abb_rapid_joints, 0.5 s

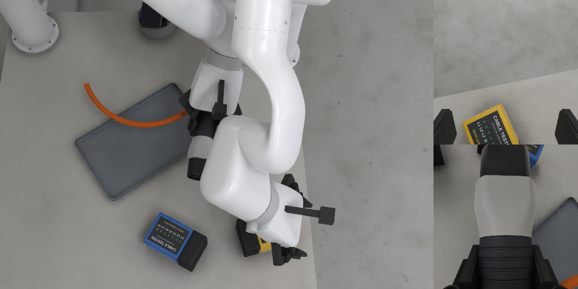R joints 58 30 18 98 -56 69 97, 359 172 143, 63 -21 -75, 1 -96 28, 44. L joints 32 15 -27 110 -33 62 109, 582 381 194, 3 58 -81, 100 -8 -1, 89. Camera 816 247 1134, -39 -4 -92, -9 100 0
T_ROB_R: MoveAbsJ [58.3,29.9,18.1,98.4,-55.8,69.1,97.0], vmax, fine, tool0;
T_ROB_R: g_MoveTo 44.0;
T_ROB_L: MoveAbsJ [32.2,15.5,-26.7,110.3,-32.8,62.0,108.7], vmax, fine, tool0;
T_ROB_L: g_MoveTo 89.0;

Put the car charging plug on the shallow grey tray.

T_ROB_R: MoveAbsJ [56.0,23.3,16.1,106.6,-46.0,76.6,109.0], vmax, fine, tool0;
T_ROB_R: g_MoveTo 34.3;
T_ROB_L: MoveAbsJ [29.3,8.9,-28.3,115.0,-37.7,55.6,98.6], vmax, fine, tool0;
